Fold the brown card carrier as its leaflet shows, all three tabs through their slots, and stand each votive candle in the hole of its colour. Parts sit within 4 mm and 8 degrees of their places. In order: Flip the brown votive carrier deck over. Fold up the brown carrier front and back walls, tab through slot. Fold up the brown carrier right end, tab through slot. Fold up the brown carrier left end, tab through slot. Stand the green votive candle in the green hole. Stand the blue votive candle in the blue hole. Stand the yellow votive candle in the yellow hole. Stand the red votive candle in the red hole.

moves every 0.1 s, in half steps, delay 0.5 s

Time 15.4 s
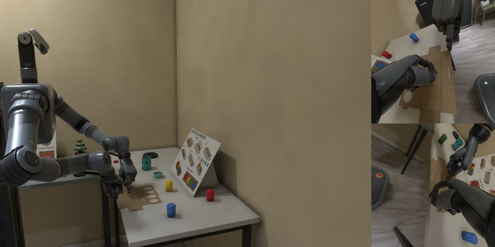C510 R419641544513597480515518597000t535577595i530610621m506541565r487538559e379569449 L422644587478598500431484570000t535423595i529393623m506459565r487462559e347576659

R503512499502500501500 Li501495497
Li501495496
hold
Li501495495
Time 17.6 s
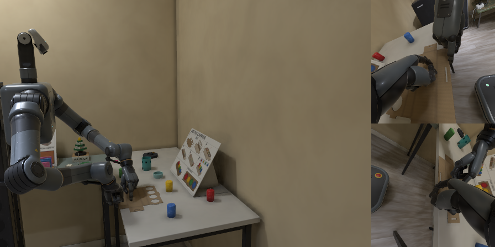C510 R420651548513597480515518597000t535577595i529607622m506541565r487538559e380576455 L424650585480598498432488572000t535423595i530385618m506459565r487462559e349578656

R533470500492482502500i501507497 Li499512505
R530470493486472503500i501508497 Li499513506
R528470494485468505500 Li498514506
R528472494485468505500 Li498514506
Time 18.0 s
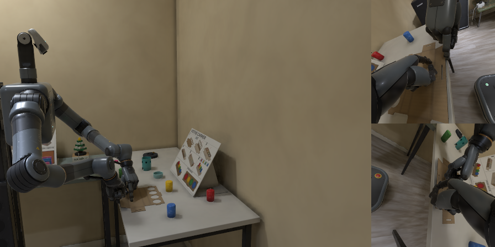C510 R423645549512597480514519597000t535577595i529606622m506541565r487538559e384574455 L424651585480598498432487572000t535423595i531380616m506459565r487462559e349578656

R529470495483468504500i500501500 Li498516506
R539474494482470505500i500497501 L489514502506496502500i498517506
R563476495482478505500i500496502 L479518499507484493500i498518506
R584480499483486504500 L473520497509474487500i498517505
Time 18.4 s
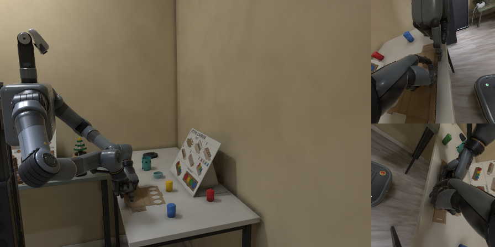C510 R429639549514596475498526597000t535577595i530613619m506541565r487538559e395568457 L424650585480598498432487572000t535423595i530382617m506459565r487462559e349578655

R596488509485496502500i500498501 L472522496508470484500i498517505
R601498524486502500500 L474524495508468484500i498516505
R597506545488502500500 L475524494508468484500i498515505
R590510563491502499500 L478524493508468484500
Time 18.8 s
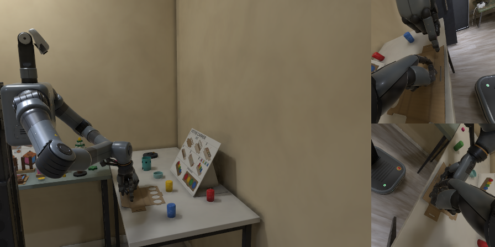C510 R437633547518593467476537590000t535577595i530613620m506541565r487538559e406563462 L424650584482598497429489570000t535423595i530385619m506459565r487462559e345580655

R585514571491502499500 L478526493508468484500
R580516575491502499500 L479526491506468483500i499514504
R576518575492500497500 L482528491506468483500
R562526563495500497500 L485526493506472487500t500500499
